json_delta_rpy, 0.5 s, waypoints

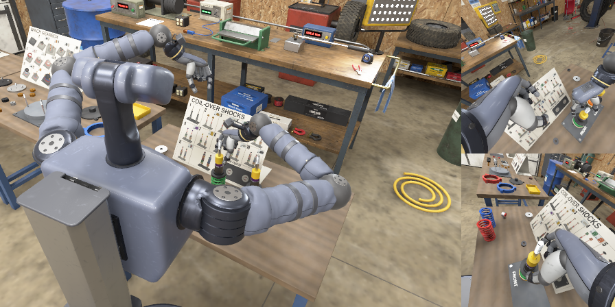R 490 -34 981, -27 26 -93, 70 72 0, 43, tips 15 8 124, 15 87 126, 6 44 74, -10 41 66, -21 40 59. L 582 90 1181, -19 -35 -92, -86 50 -1, 28, tips 15 -17 124, 15 -77 125, 6 -43 74, -10 -40 66, -21 -39 59. Base. Camera -372 -400 1687, 75 29 -60, 39 -92 5

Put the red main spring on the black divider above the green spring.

{"right": {"position": {"x": 5.4, "y": -4.7, "z": 95.2}, "grip": 0.50, "thumb": {"thumb_x": 0.1, "thumb_y": -2.6, "thumb_z": -0.2}, "index": {"index_x": 0.1, "index_y": 2.8, "index_z": -0.2}, "middle": {"middle_x": -0.1, "middle_y": 0.2, "middle_z": -0.5}, "ring": {"ring_x": 0.0, "ring_y": 0.0, "ring_z": -0.2}, "little": {"little_x": -0.4, "little_y": -1.0, "little_z": 0.7}}, "left": {"position": {"x": 3.0, "y": 100.6, "z": -9.8}, "rotation": {"roll": 0.0, "pitch": 0.1, "yaw": 0.0}, "thumb": {"thumb_x": 0.1, "thumb_y": 0.2, "thumb_z": 0.0}, "index": {"index_x": 0.0, "index_y": -0.1, "index_z": 0.0}, "middle": {"middle_x": 0.0, "middle_y": -0.5, "middle_z": -0.6}, "ring": {"ring_x": 0.0, "ring_y": 0.1, "ring_z": 0.0}, "little": {"little_x": 0.3, "little_y": 0.0, "little_z": 0.1}}, "base": {"forward": 0.1, "left": 0.0, "turn_left": 0.0}}
